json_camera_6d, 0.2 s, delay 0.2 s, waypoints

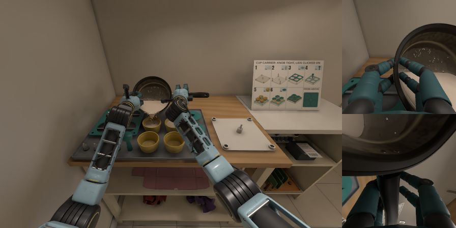R 65 -119 679, 20 -49 85, -17 -87 -46, 0, tips 19 -7 131, 19 7 131, -19 7 130, -19 -6 131. L -179 -88 663, 0 -45 89, 100 -1 0, 0, tips 18 6 130, 19 -6 130, -19 -6 130, -19 6 130. Base. Head 0 34. Camera 871, 0 -82 -57
{"right": {"position": [0.065, -0.119, 0.679], "rotation": [-0.965, 0.051, 0.258, -0.170, -0.869, -0.464], "gripper": 0.000, "thumb": [0.019, -0.007, 0.131], "index": [0.019, 0.007, 0.131], "middle": [-0.019, 0.007, 0.130], "ring": [-0.019, -0.006, 0.131]}, "left": {"position": [-0.179, -0.088, 0.663], "rotation": [-0.005, -0.894, -0.448, 1.000, -0.006, 0.001], "gripper": 0.000, "thumb": [0.018, 0.006, 0.130], "index": [0.019, -0.006, 0.130], "middle": [-0.019, -0.006, 0.130], "ring": [-0.019, 0.006, 0.130]}, "base": [0.000, 0.000, 0.000], "head": [0.001, 0.599]}

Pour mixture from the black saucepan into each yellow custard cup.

{"right": {"position": [0.065, -0.120, 0.681], "rotation": [-0.965, 0.061, 0.257, -0.172, -0.884, -0.435], "gripper": 0.000, "thumb": [0.019, -0.003, 0.130], "index": [0.019, 0.004, 0.129], "middle": [-0.019, 0.003, 0.129], "ring": [-0.019, -0.003, 0.129]}, "left": {"position": [-0.178, -0.089, 0.664], "rotation": [-0.005, -0.911, -0.413, 1.000, -0.006, 0.000], "gripper": 0.000, "thumb": [0.019, -0.015, 0.118], "index": [0.019, 0.030, 0.100], "middle": [-0.019, 0.030, 0.100], "ring": [-0.019, -0.030, 0.101]}, "base": [0.000, 0.000, 0.000], "head": [0.004, 0.590]}
